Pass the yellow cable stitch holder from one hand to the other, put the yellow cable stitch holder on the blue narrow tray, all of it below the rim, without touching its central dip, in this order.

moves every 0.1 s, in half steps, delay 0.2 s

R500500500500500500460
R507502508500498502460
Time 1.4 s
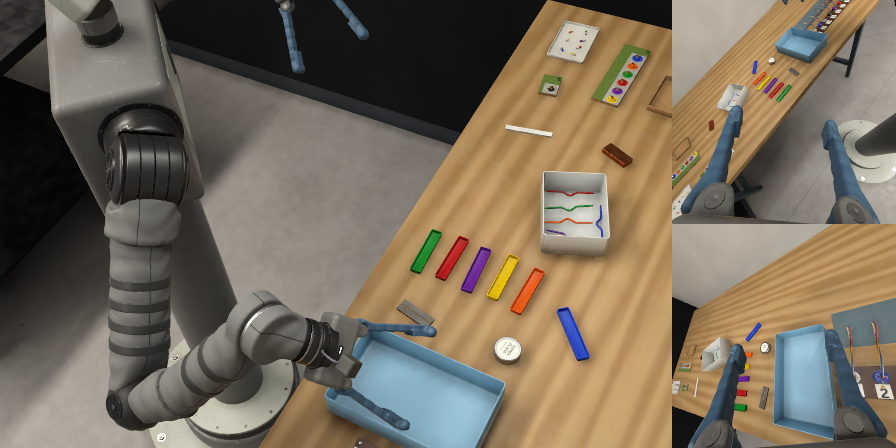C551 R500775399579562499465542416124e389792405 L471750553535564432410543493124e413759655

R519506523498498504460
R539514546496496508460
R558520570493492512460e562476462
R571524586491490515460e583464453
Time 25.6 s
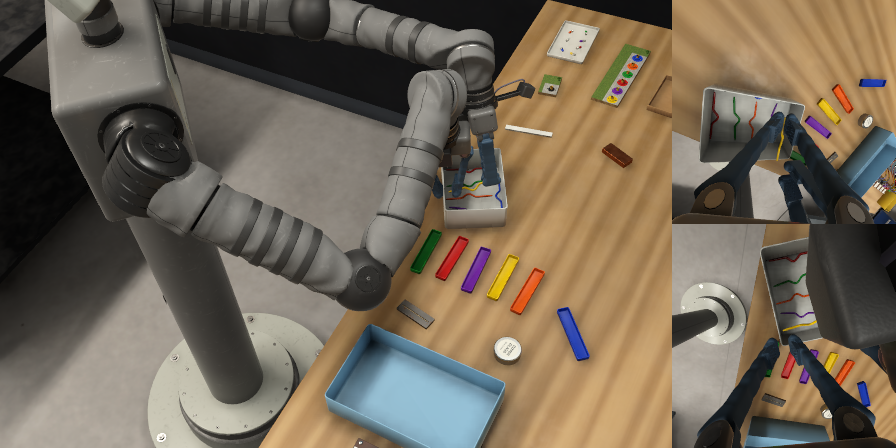C551 R519800509506600505599495488016e480765435 L542804518514593467504466406002e462746583

R469458424513542511503e468462406 L477480481481506509500
R468460428513542511500e463464412 L466470468471508512500
R470462434511542511500 L458462461463510516500
R472464440511542511500 L454458461461510516500
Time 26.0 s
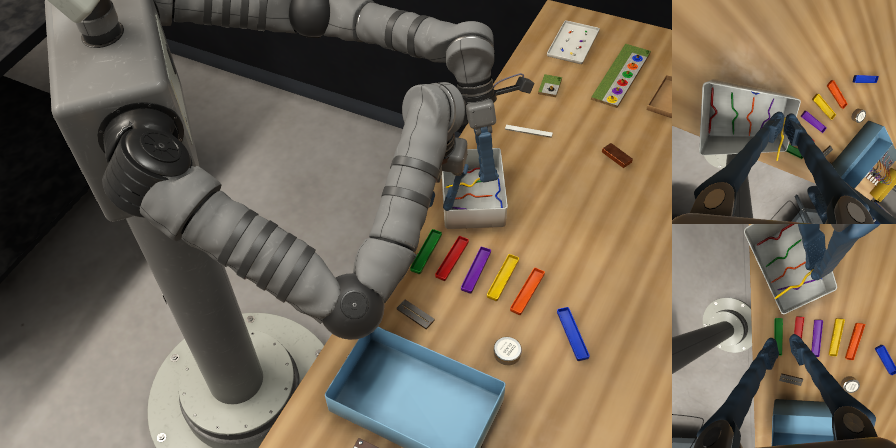C551 R515793497503599512594501467019e476760421 L540802517511592462504462408002e462747585

R473466448513540511500 L452454459459512518500
R474468458513540511500 L450456459459512518500
R478470467513542511500 L452456459459512518500
R479472477513542511500 L454458461461510516500
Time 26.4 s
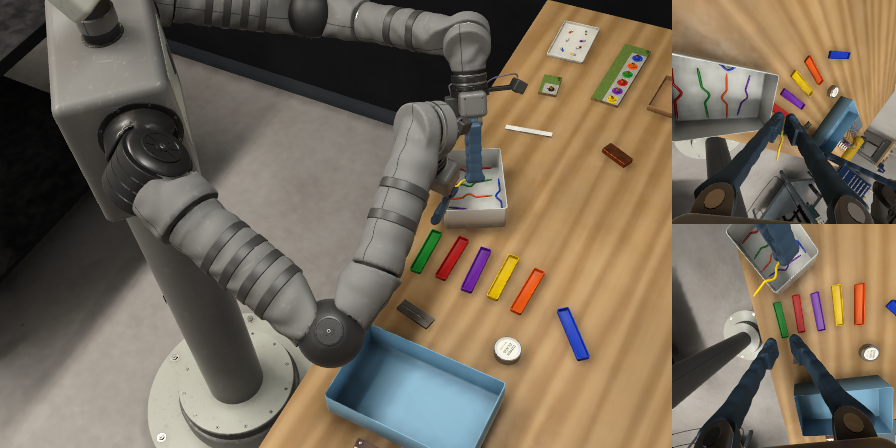C551 R509785484501598520580511441019e467752404 L531793509498579439503439421002e459752589

R483474485513540511500 L462464468467508512500
R484476495513540511500 L471474476475508509500
R488478505511540511500 L485486487486504505500
R489480513511542511500 L492494494494502504500
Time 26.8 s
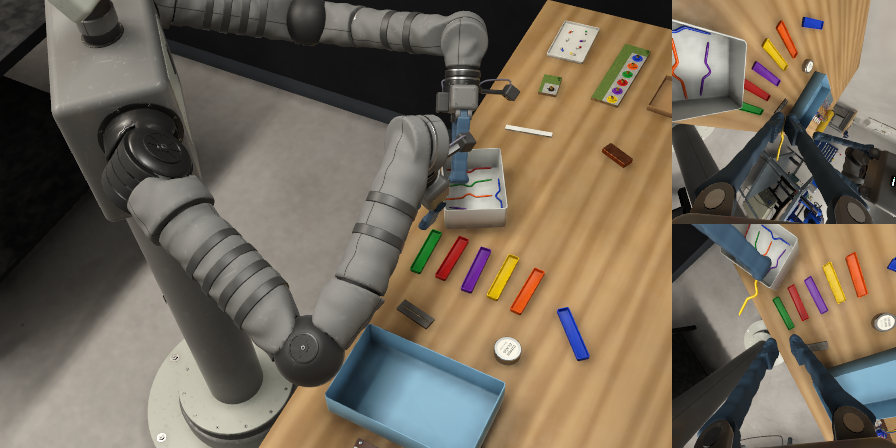C551 R506780481501596527563520425019e462749398 L524786502489565424504424435002e458757590

R491482521513542511500 L498498498
R492484530513542509500
R494486538513540509500e502506504
R495486544513540509500e507510510
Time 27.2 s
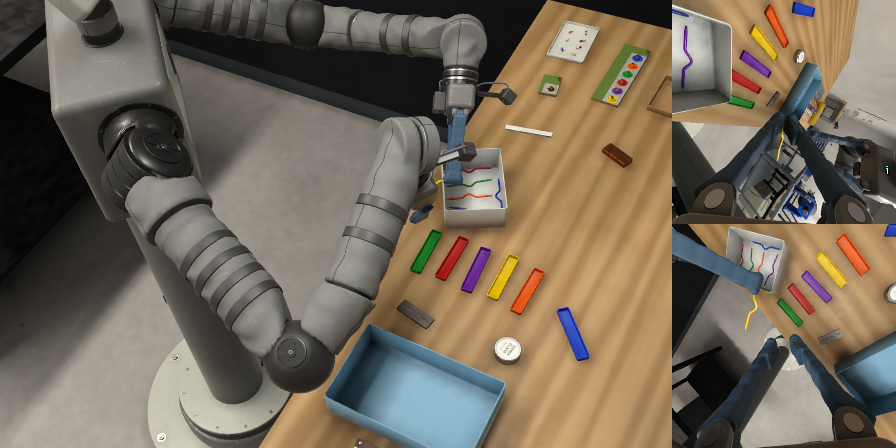C551 R503776483503594535537531412019e460746394 L522785501486559421505421440002e457758590

R495488550513540511500
R497492552513540509500
R499500552511536509500
R501508546510530507500
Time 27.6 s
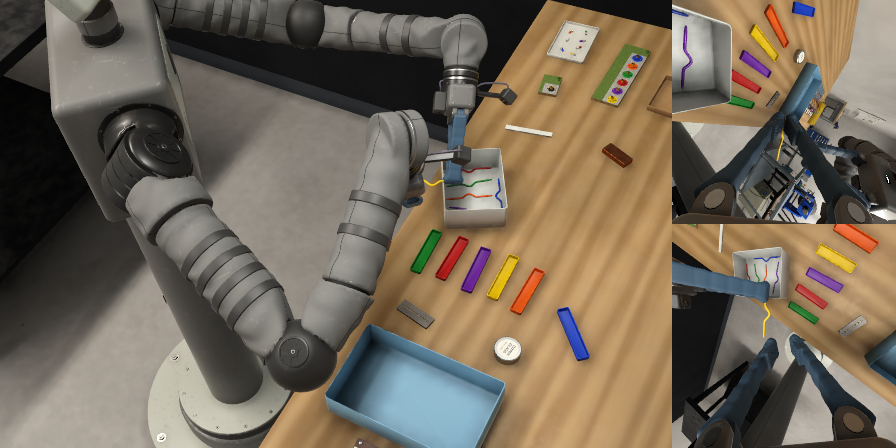C551 R502774490507591540515539409019e461747396 L522785501486559421505421439002e457758590

R502518536506518504500
R503520524
R501516512502502500500
hold
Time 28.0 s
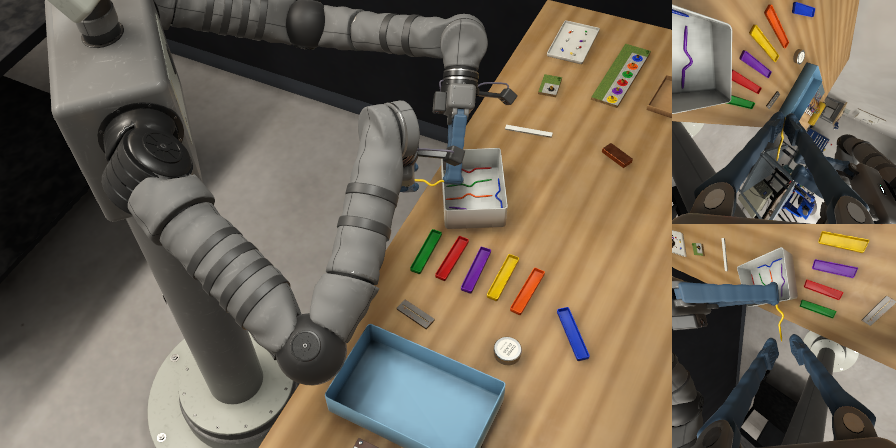C551 R502776499511589544495545411019e464750400 L522785501486559421505421439002e457758590

hold
hold
R502508504502502500500
R504514508506502500500
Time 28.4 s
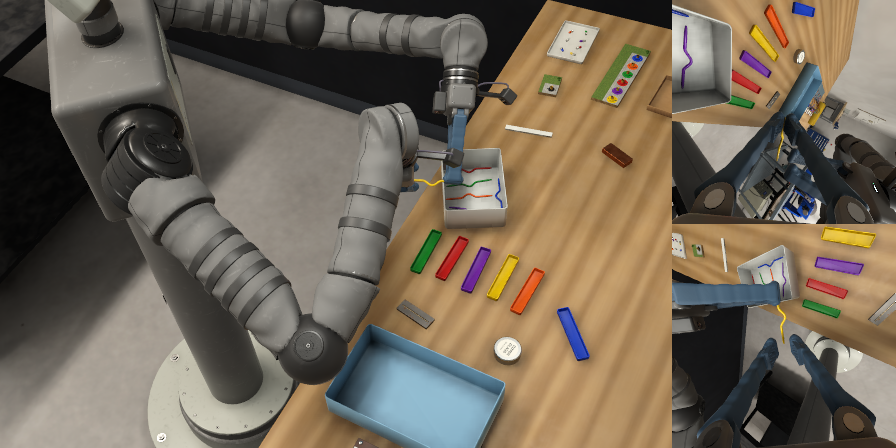C551 R502777500511589544494545411019e464751400 L522785501486559421505421439002e457758590

R503522512508502500500
R505526514508504498500
R503524514
R503520512
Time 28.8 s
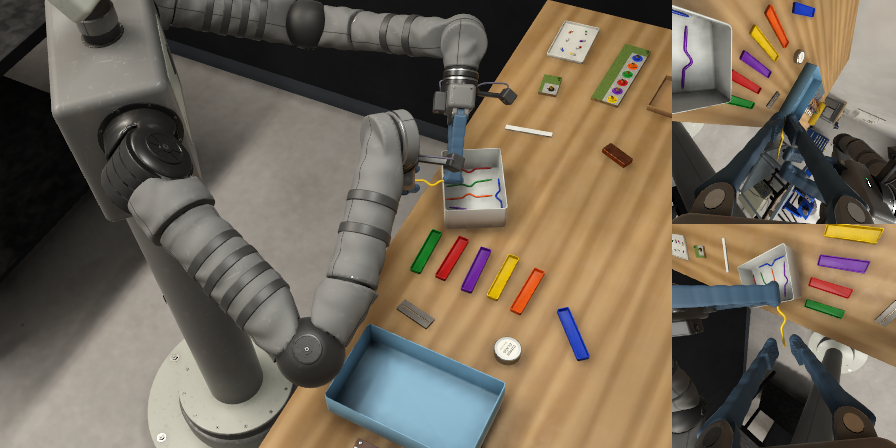C551 R503781502512587548493549413019e462754400 L522785501486559421505421439002e457758590

R502512506502500500500
hold
R500502500
hold
